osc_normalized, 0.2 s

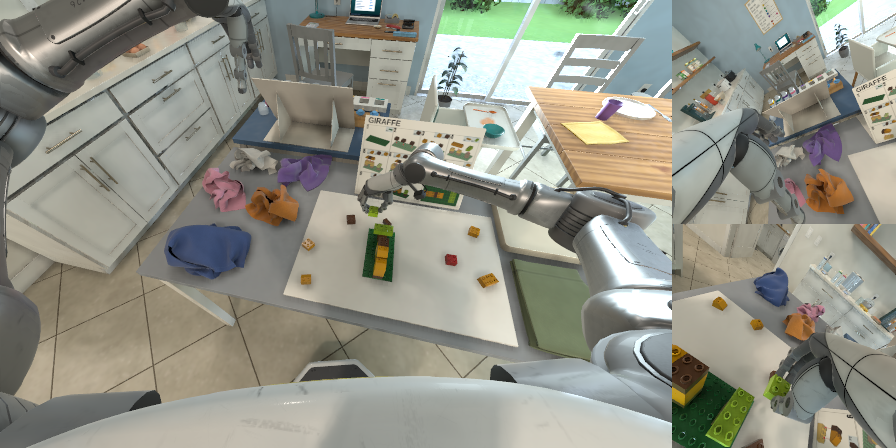R 626 -162 125, 1 0 -100, 24 97 0, 26, tips 15 29 134, 26 71 135, 6 71 135, -11 45 61. L 687 140 516, 0 0 -100, -100 0 0, 104, tips 9 10 133, 25 -112 135, 6 -113 135, -11 -113 131. Base. Camera 130 -5 725, 59 -4 -81, -6 -100 0

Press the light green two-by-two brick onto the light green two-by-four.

[-0.174, -0.133, -0.019, 0.004, -0.003, -0.014, 0.79, 0.000, -0.007, 0.000, 0.001, 0.006, 0.000, 0.003, 0.006, 0.006, 0.000, 0.012, -0.004, -0.001, -0.002, 0.001, 0.000, 0.000, 0.000, -1.00, 0.000, 0.000, 0.000, 0.000, 0.000, 0.000, 0.000, 0.000, 0.000, 0.000, 0.000, 0.000, 0.000, 0.000, 0.000]
